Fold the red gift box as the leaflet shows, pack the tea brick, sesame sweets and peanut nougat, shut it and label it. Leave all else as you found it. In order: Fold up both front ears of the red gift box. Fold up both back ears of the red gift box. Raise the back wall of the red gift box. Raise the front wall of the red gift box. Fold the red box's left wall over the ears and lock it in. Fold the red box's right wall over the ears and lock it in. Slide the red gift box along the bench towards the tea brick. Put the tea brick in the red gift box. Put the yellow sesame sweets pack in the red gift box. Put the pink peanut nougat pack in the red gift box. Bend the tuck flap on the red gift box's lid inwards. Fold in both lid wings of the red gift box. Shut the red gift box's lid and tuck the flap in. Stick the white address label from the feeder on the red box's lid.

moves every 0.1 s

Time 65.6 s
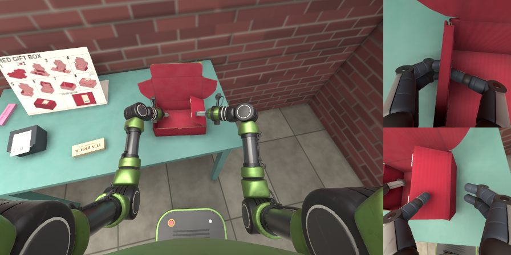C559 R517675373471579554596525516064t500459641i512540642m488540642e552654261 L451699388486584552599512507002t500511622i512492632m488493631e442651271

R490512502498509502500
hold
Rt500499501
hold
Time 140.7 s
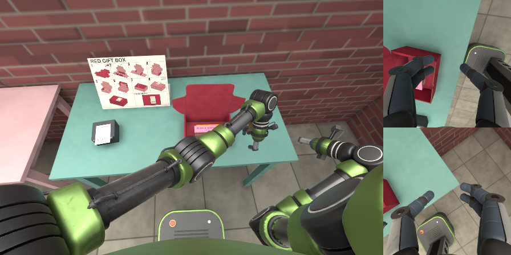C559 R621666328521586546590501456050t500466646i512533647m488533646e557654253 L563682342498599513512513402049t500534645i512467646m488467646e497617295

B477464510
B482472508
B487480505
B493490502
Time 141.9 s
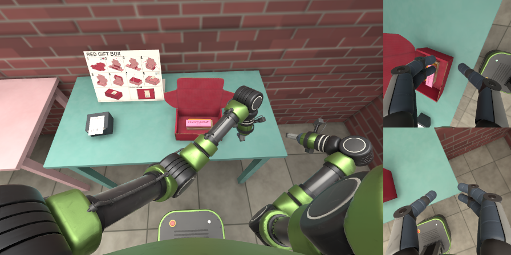C559 R610669339511583555597503477040t500471645i512528647m488528646e558654253 L549673354505591542514541410041t500529645i512471646m488471646e483633287

R467508532505482500500t500506498i500495499m500496499 L456474533521502501500t500499500i500500501m500501500
R468509532505482500500t500499501i500500501m500499501 L457475533520502503500t500500501i500500501
R469509532505482500500 L458475533518502504500t500501500i500499500
R469508531506482500500 L458475533516502505500i500501499
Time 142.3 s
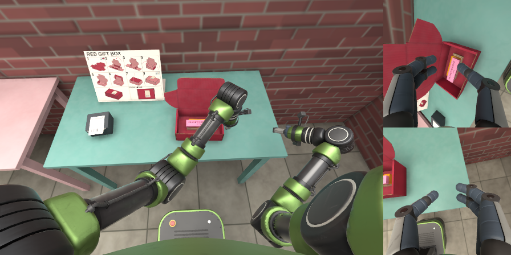C559 R599673351498579561600503498035t500474645i512525647m488526647e560654257 L534664367505578562511561422039t500529646i512472647m488472646e476639284

R469507531506482500500 L458474533515502506500
R468508531506482500500 L457474533513502507500
R468508532506482500500 L458474533512502507500
R468508532505482499500 L458474533512502506500
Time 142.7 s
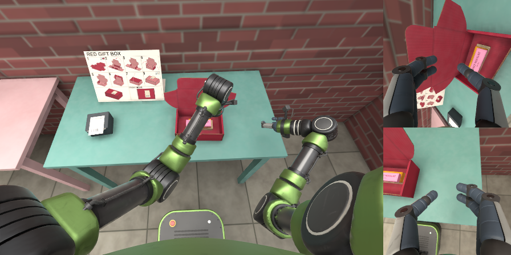C559 R588676363485575565598502520036t500473646i512526647m488526647e563653263 L520655379502568574504574432039t500529645i512473646m488472646e472640286

R468508532505482499500 L458474533514502505500
R470507530505483500500 L459476531516502503500
R478505520504488500500 L471483521512501501500
hold
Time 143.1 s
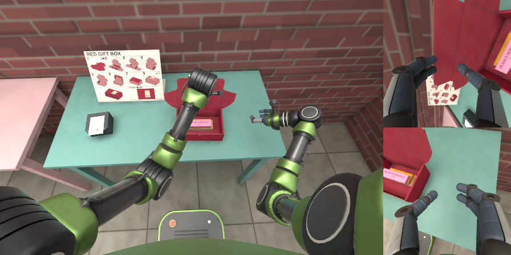C560 R579678372473572564592500538036t500473646i512526647m488526647e566651270 L508648389502556583499583444039t500529645i512473646m488472646e467641286

hold
hold
L500499498
hold
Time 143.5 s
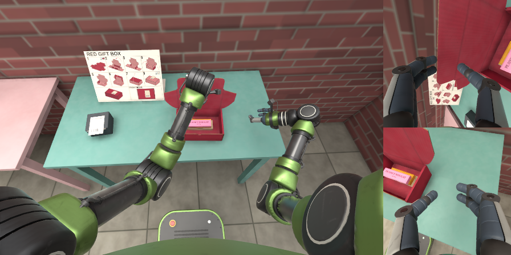C559 R577679374471571565591500541036t500473646i512526647m488526647e566651271 L506646391502553585500585447039t500529645i512473646m488472646e466641286

hold
L498500499
R498498499 L498500499
hold
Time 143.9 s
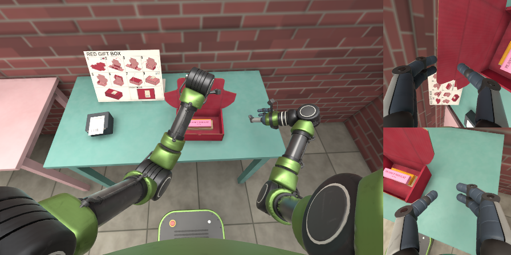C560 R577679374471571564591500541036t500473646i512526647m488526647e566651271 L506646391502553585500585447039t500529645i512473646m488472646e466641286

hold
hold
Rt500497500i500504500m500504500 L499500519498500501500
Rt500495500i500506500m500506500 L500501536495501501500t500496500i500503500m500504500
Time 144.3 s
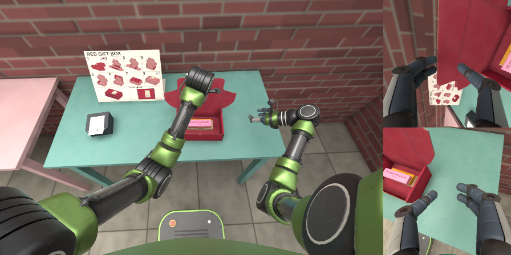C559 R577679374471571565591500541037t500472646i512526647m488526647e566651271 L506647392501554584499584446039t500529645i512473646m488472646e467640288

L500507536492500501500t500495500i500504500m500505500
L499513523490500500500
L499512507492500500500t500495500i500504500m500505500
L498505498495500500500t500495500i500504500m500505500
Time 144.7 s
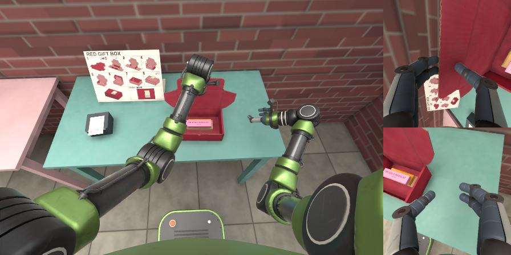C560 R577679373471571564591500541047t500468646i512532647m488532647e566651270 L506651402501563578498578437028t500523645i512477646m488478646e469633297

L498500495497500500500t500495500m500505500
L499499497t500495500i500504500m500505500
Lt500495500i500504500m500505500
L499500499t500495500m500505500
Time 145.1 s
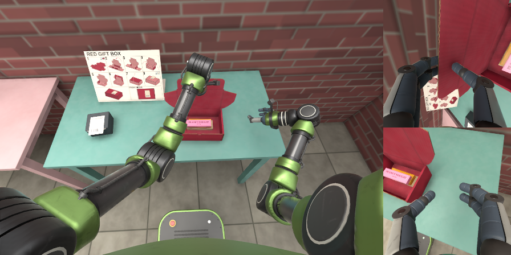C559 R577679374471571565591500541047t500468646i512532647m488532647e566651271 L506651402501564577498577436017t500517645i512481646m488483647e469633298

L499500498t500495500i500504500m500505500
L499501498t500495500i500504500m500505500
L499502496501500500500t500495500m500505500
L499503495503500500500t500501500i500504501m500500499
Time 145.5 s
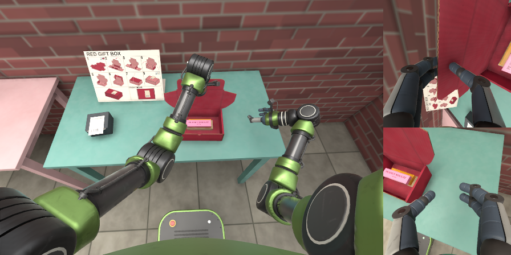C560 R577679374471571565591500541047t500468646i512532647m488532647e566651271 L506651401501564577498577436010t500513646i512485646m488486647e469633297

R499499499 L499505494506500499500i500504500m500500499
L499508493510500499500t500496498i500502499m500505498
L498511491515500500500t500488495i500506496m500511496
L498513489520500500500t500481492i500511495m500516494
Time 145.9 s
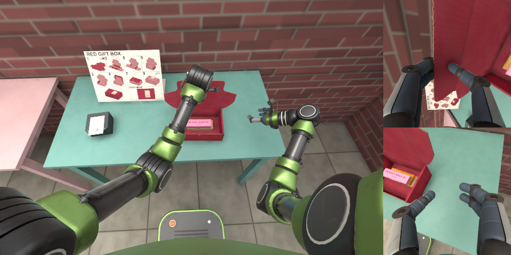C560 R577679374471571565591500541047t500468646i512532647m488532647e566651271 L506654399501556583499583444007t500511644i512486646m488486646e467638291

L498517487527500500500t500483492i500513494m500517493
L498521487533500499500t500486493m500518493
L498524488537500500500t500489495i500514495
L498525490538500500500t500492497i500514495m500518493
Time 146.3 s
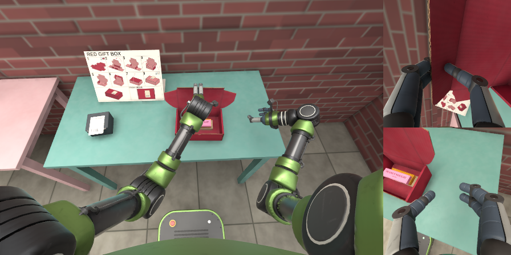C559 R577679374471571565591500541047t500468646i512532647m488532647e566651272 L506658397501524597499597476000t500503641i512487645m488488646e461647275

L498526491535501500500
L498528491531501499500t500496499i500511496m500514495
L499530494521501499500t500499499i500504498m500505498
L499531497512501500500t500501500i500499500m500499500
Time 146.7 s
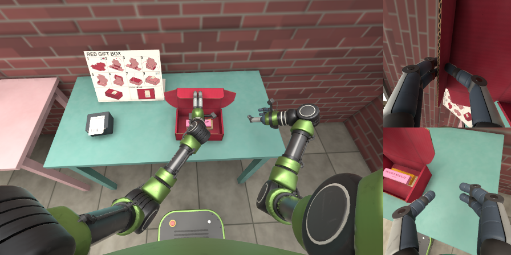C559 R577679374471571565591500541047t500468646i512532647m488532647e566651272 L506667394501485599500599515000t500503642i512487646m488487647e456651266

L499528499503501500500t500502499i500497500m500497500
L498526498497501500500t500504500i500497500m500497500
L498523497493500500500t500505500i500498499m500498499
L498521497490500500500t500512502i500496499m500498498
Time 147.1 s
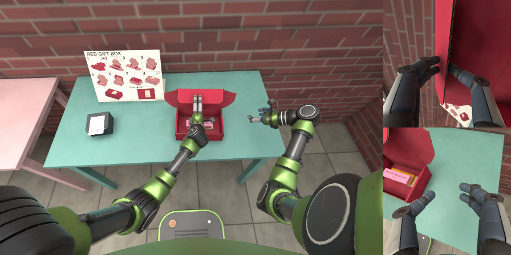C559 R577679374471571565591500541047t500468646i512532647m488532647e566651271 L506674394502486599500599514010t500506641i512479647m488478648e456651265

L498518498487499500500t500513503i500497499
L498515500484500500500t500511504
L498512501482500500500t500507503m500506498
L499510498482500500500t500510501i500497499m500502498
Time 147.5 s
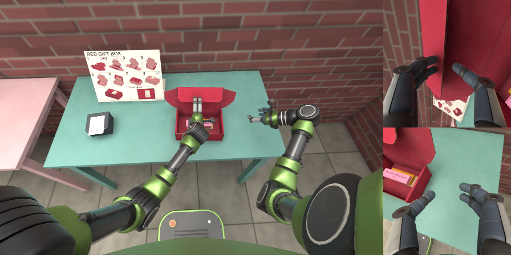C559 R577679374471571565591500541047t500468646i512532647m488532647e566651271 L506680394502505600500600495029t500520645i512474646m488473647e457651267

L498506484486500500500
L497502468491500500500t500506500i500496500
L494500457495500499500i500499501m500504499
L491498456495500496500i500501500
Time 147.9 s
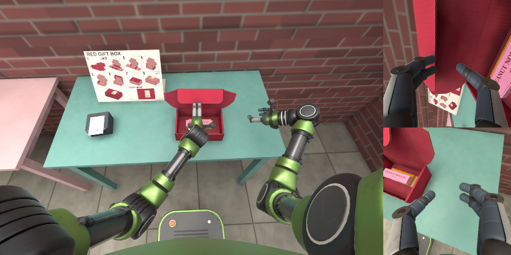C559 R577679374471571564591500541047t500468646i512532647m488532647e566651271 L504681383502516599500599484038t500527645i512470646m488473646e454652262

L482498467493500488500i500504500
L472498480490500479500i500504500m500501500
L463498492487500471500m500499501
L459498499485501466500
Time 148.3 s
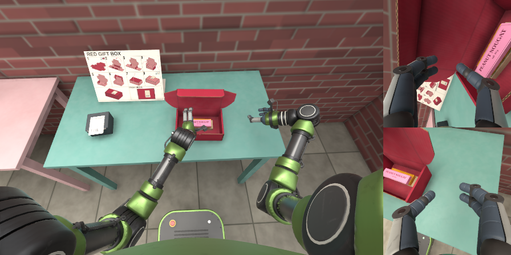C559 R577679374471571565591500541047t500468646i512532647m488532647e566651271 L495681377508528596525593471035t500527645i512474646m488475646e447654253

L456497502485501463500
L456496502485501462500
L456497502485500462500
L456497503485500462500
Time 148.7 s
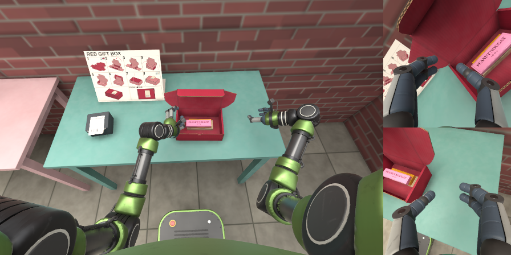C559 R577679374471571565591500541047t500468646i512532647m488532647e566651271 L480681377523539589561566456035t500527645i512474646m488474646e443654250

L456497504485500462500
R498499501501499501500 L456498505485501463500
R493500512505495504500 L459498508486503465500
R488501524510489507500 L462497513487504469500t500505500i500495500m500495500
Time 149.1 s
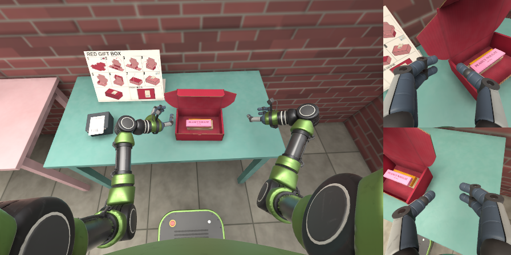C559 R576679376467568566590501544047t500468646i512532647m488532647e567650272 L466681380542540581580525446035t500527645i512474646m488474646e441654257

R484502533513486509500 L468497520489506475500t500506500
R483502537514484510500 L474497526492508481500i500495500m500495500
R482502537515484511500 L481498533495511487500
R482502537515484511500 L486497538498513492500
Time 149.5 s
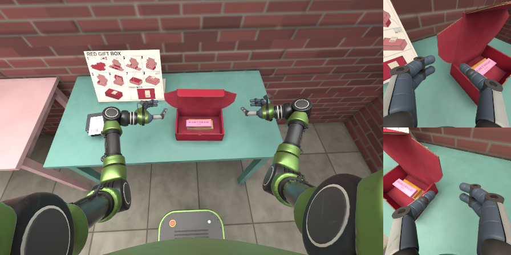C560 R570679389447551568580502561047t500468646i512532647m488532647e572645284 L458680389559536572577502436046t500532645i512469646m488469646e434649274

R483501535514485510500 L490497541500514496500
R484501533513486509500 L493497541501514499500
R487500523510489507500 L496497530500511500500
L498497515
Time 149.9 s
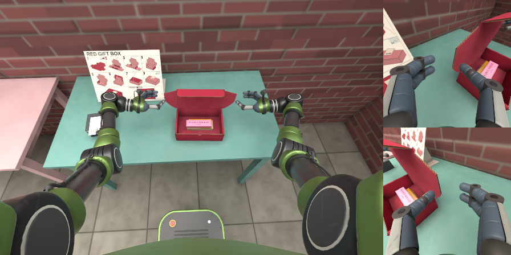C560 R564680400432535564569500573047t500468646i512532647m488532647e579633301 L456680402570534562566501425047t500533645i512469646m488469646e427635298

R497499502
hold
hold
hold
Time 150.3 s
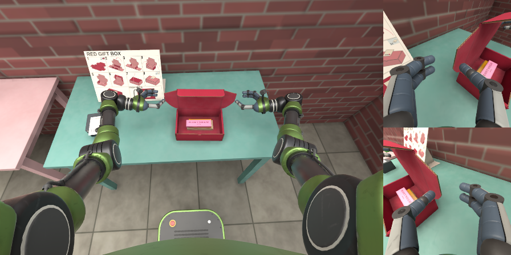C560 R564679400431534564568500573047t500468646i512532647m488532647e579632303 L456679402571534562565500424047t500533645i512469646m488469646e426633301

hold
hold
L501500500
R500499498
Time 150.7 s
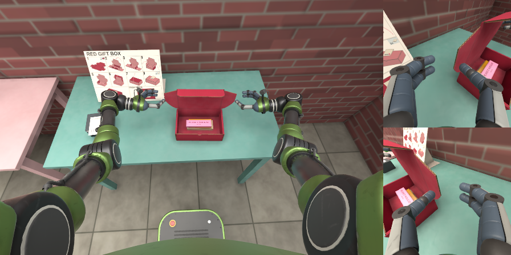C560 R564680400431534564568500573047t500468646i512532647m488532647e579631303 L456680402571535562566500424047t500533645i512469646m488469646e426633301

hold
hold
hold
hold
R490498499t500501500i500499500m500499500 L510499498501500499500t500496500i500505500m500505500
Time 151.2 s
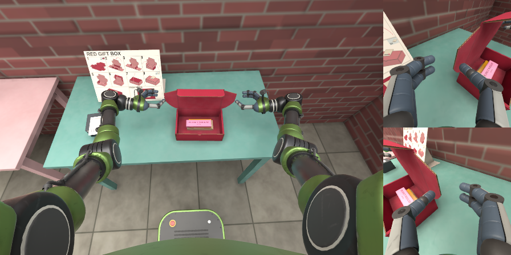C560 R564680400431534564568500573047t500468646i512532647m488532647e579631304 L456680402571535562566500424047t500533645i512469646m488469646e427633302

R481498499t500504499i500497499m500496499 L520499497
R473498498t500504500i500496500m500496500 L527499496t500496500
R473499498t500505500i500495500m500495500 L527499497t500496500i500505500m500505500
R477499498501500500500t500505500i500495500m500495500 L522499498t500496500i500505500m500505500
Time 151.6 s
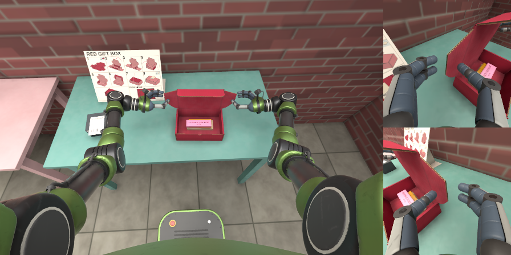C560 R557680400431535564568500573040t500472645i512528647m488528647e575635301 L464680402571534562566500424037t500528645i512474646m488474646e430635299

R482499499t500505500i500495500m500495500 L517499499t500496500i500505500m500505500
R490499499t500505500i500495500m500495500 L510499499t500496500i500505500m500505500
R495499499t500505500i500495500m500495500 Lt500496500i500505500m500505500
Rt500505500i500495500m500495500 Lt500496500i500505500m500505500
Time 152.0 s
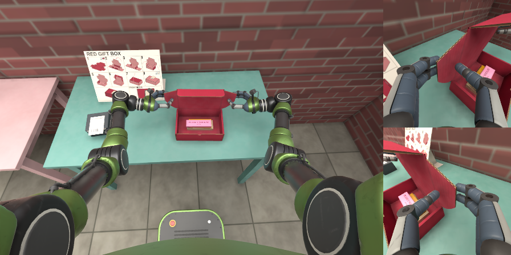C560 R552680400431534564568500573028t500478645i512523647m488523647e573636300 L468680402571534562566500425027t500523645i512480646m488479646e432636299

Rt500505500i500495500m500495500 Lt500496500i500505500m500505500
Rt500505500i500495500m500495500 Lt500496500i500505500m500505500
Rt500505500i500495500m500495500 L499499498t500496500i500505500m500505500
R500499498t500505500i500495500m500495500 L499499497499500500500t500496500i500505500m500505500
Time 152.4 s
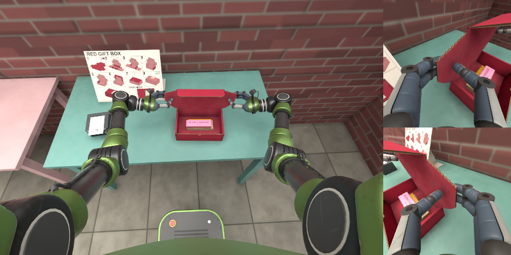C560 R552680400431534564568500573017t500483645i512517647m488517647e573636300 L468680402571534562566500424016t500519645i512485647m488485647e432636299

R500499496499500499500t500505500i500495500m500495500 L500499496t500496500i500505500m500505500
R499499492498500498500t500505500i500495500m500495500 L500498493499500501500t500496500i500505500m500505500
R498498489498500498500t500505500i500495500m500494500 L501498489498500503500t500496500i500505500m500505500
R496498487497500497500t500499500i500495500m500499500 L503498486497500504500t500496500i500505500m500500499
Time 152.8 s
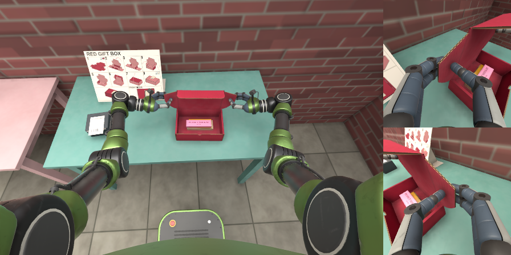C560 R552680399432536564568500573008t500488646i512512647m488514648e572638297 L468679400571536561566500425007t500514645i512491647m488489647e433638296

R494498485497502496500t500499500i500495500m500500499 L505498484497498504500t500496500i500505500m500500499
R491498484496513496500i500495500 L508499484496487504500t500499499i500501499m500505498
R488499483496526496500t500502499i500499499m500495498 L511499483496474503500t500495497i500504497m500511496
R485498482496536497500t500508497i500496498m500490497 L514498482495464503500t500491495i500507495m500516494
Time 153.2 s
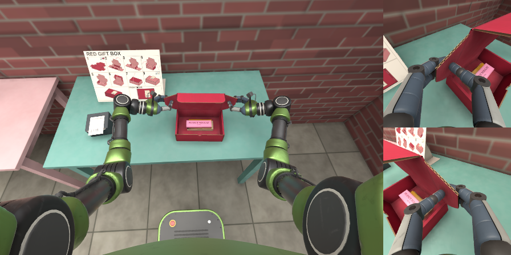C560 R550680394443543570577499564007t500488646i512507647m488516647e566646284 L470680395560542568575500434003t500511644i512494646m488487647e436645283

R483497482496540498500t500513494i500493496m500486495 L516497481495460502500t500490496i500508496m500517494
R481497484495542499500t500512495i500491496m500483494 L518497484495458502500m500517493
R480497488495541499500i500490495 L520497488495459501500t500493497m500515494
R479496492495532500500t500507497 L521497491495468500500
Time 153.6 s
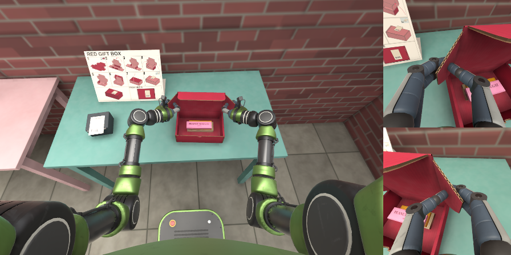C559 R545680391483550585598499520000t500494643i512507646m488513647e555653262 L475680392520550584597501476000t500509643i512495645m488490646e443653263

R479496495495520500500i500489495 L521497494495479499500i500508497m500512495
R479497498495510500500m500489496 L520497497495490500500
R479498500494504500500 L520498499495496500500
R484498500i500488494m500493497 L515498500496499500500i500510496m500507497
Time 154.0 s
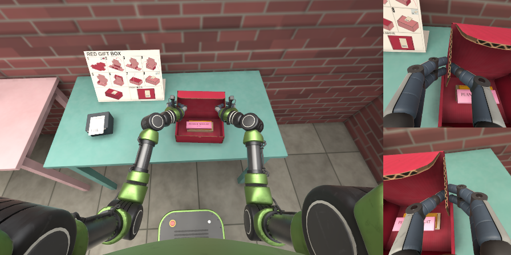C559 R540679389498554584600500502000t500493644i512508646m488508646e553654256 L480679390505554584600500494000t500509643i512494645m488494645e445653259

hold
Rt500509496i500487494m500496498
Li500512495m500504498
hold
R497499499 L502500498
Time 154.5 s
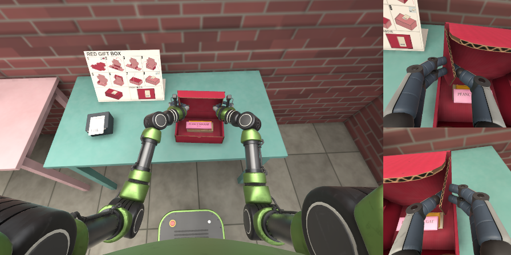C559 R537679389499557582600500501000t500493644i512510646m488508646e553654257 L483679390504556582600499496000t500510644i512492646m488495645e446653260

R497500496502500500500 L503501496502502500500i500513494
R498502492504501500500t500508496i500485494 L504502492504503500500
R497505486508501500500 L504505487508504500500
R497508481512500500500i500484493 L503509482511503499500
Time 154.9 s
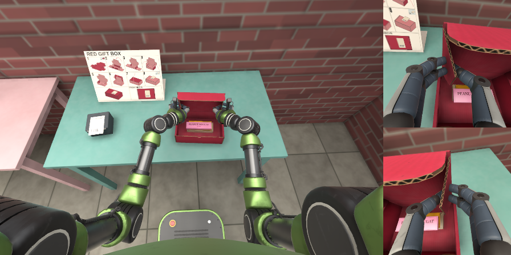C560 R537680386501552586600501499000t500493644i512510646m488508646e553654253 L483680388506551586600499493000t500510644i512492646m488495645e445654257

R497512478515499500500 L502513478514502499500i500512495m500504499
R497515477516499499500i500485494 L502517476516501499500
R498519477517499499500 L502521476518501499500
R498523477518499499500 L500524477518501499500i500515494
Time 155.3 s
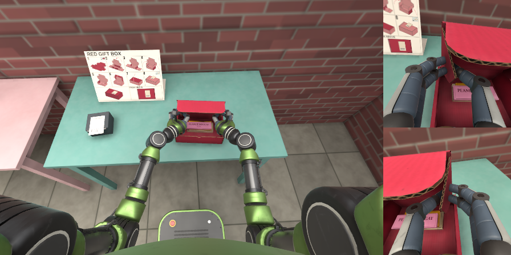C559 R537683381500536593600500499000t500493644i512510646m488508646e553654242 L484683382507536593600499493000t500510644i512491646m488494646e443654247

R500526478518499500500 L498527479518501499500
R501528481517500500500 L497529482517500499500
R502527485516500500500 L497528486516500500500
R503525488514500499500i500482492 L497526489514500500500
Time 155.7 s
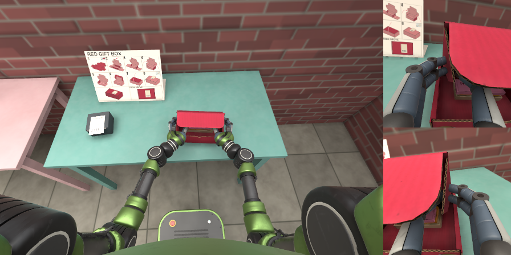C559 R537691374500516599600501500000t500493644i512510646m488508646e553654238 L483692376508515599600499492000t500510644i512492645m488495646e442654244

R502518493510500499500 L497519494510500500500i500516493m500503499
R501511497
L500504500
hold
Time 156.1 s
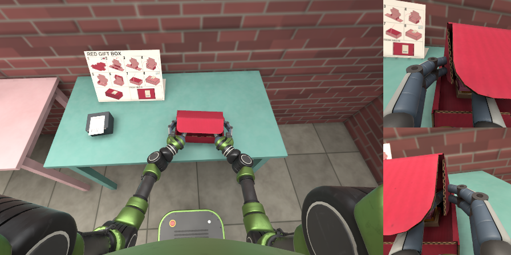C559 R538695372501507600600500499000t500492644i512508645m488508646e552654238 L482696374507506600600499493000t500510644i512493645m488495646e442654244

hold
Rt500507497i500488495m500497499
Rt500503499i500495498m500499500
Rt500499500i500501500m500501500
Rt500498500i500502500m500502500
Rt500496500i500503500m500503500
Rt500495500i500503500m500504500
Rt500492501i500507500m500507500
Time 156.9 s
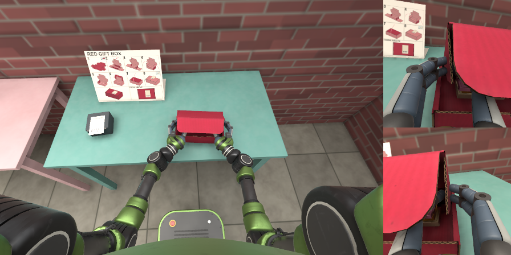C559 R538695372501507600600500499007t500489644i512512646m488512646e553654239 L482696374507506600600499493000t500510644i512493645m488495646e442654244

Rt500493501i500507500m500507500
Ri500507501m500507500
Ri500503501
Rt500498500i500500501m500501500
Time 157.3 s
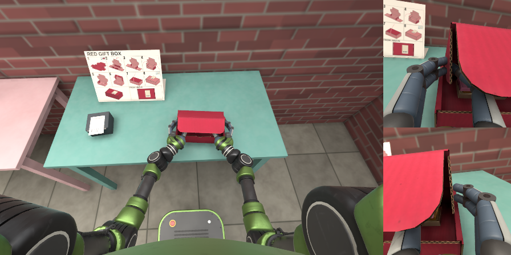C559 R538696372500507600600500500021t500482645i512520647m488520646e553654239 L482696374508506600600499493000t500510644i512494645m488494646e442654244

Rm500498500
R500499498i500498500
R501499487495500500500
R502500474490500500500
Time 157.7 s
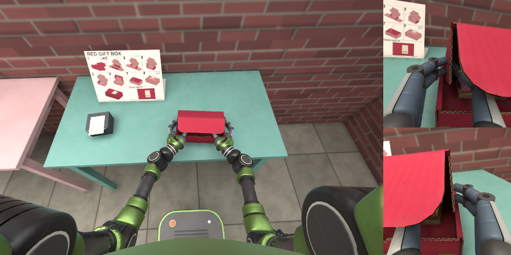C559 R538696370500510599600500500022t500481645i512519647m488519647e552654237 L482696374508506600600499492000t500510644i512494645m488494646e442654244

R502501464486499500500m500498500
R503501461484499500500
R505500464482498500500
R510499469479497499500
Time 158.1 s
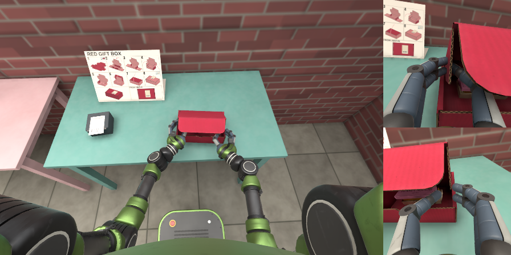C559 R539696357498530596600500502020t500481645i512518647m488518647e551651225 L482696374508506600600499492000t500510644i512494645m488494646e442654244

R520497482473495498500
R532496494467492497500
R541493506462491498500
R543490513461491499500
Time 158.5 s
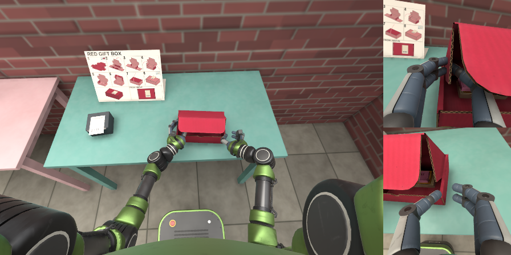C559 R549696355491563577599500512020t500481645i512518647m488518647e548652229 L482696374508506600600499492000t500510644i512495645m488494646e443654244

R536482523465494503500
R525474533472497507500
R515466543478500512500
R508462549481502514500
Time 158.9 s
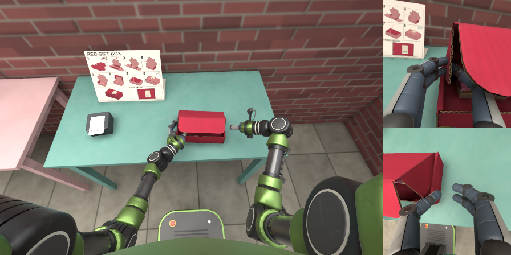C559 R557687366481583552598514513020t500481645i512518647m488518647e555654255 L482696374508506600600499492000t500510643i512494645m488494646e442654244

R499463549483503515500
R489468546485503514500 Lt500493498i500514493m500504498
R474480539486503512500
R459492531488502510500
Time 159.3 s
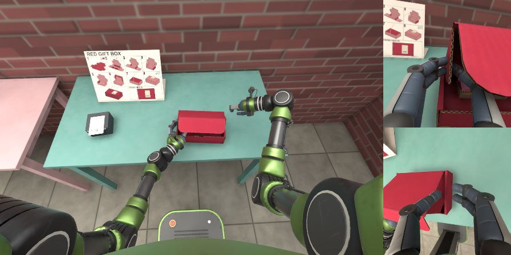C559 R552678381469588536595531505020t500481645i512518647m488518647e562649278 L482696373508506600600499492000t500510644i512495645m488494646e442654243

R447501525489501508500
R440506521490501506500 L500501499
R438508520490501506500
R439510519490501505500
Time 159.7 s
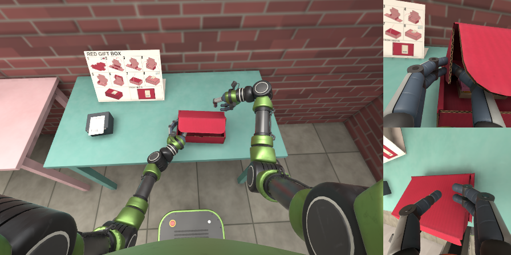C559 R534680388463589527592538500020t500481645i512518647m488518647e559645288 L482696373508506600600499492000t500510644i512495645m488494646e442654244

R446511512492500505500
R455512503495500503500
R465514493
R472514488 Lt500494497i500511494m500503498
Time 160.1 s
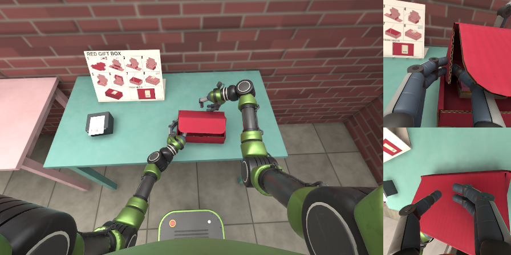C560 R517684391460589519591542497020t500481645i512518647m488518647e554643293 L482696373508506600600499492000t500510644i512495645m488494646e442654243

R482511489 Lt500498499i500504498m500501499
R491506494 Lt500501500i500499500m500499500
Rm500501500 Lt500502500i500498500m500498500
Lt500503500i500497500m500497500
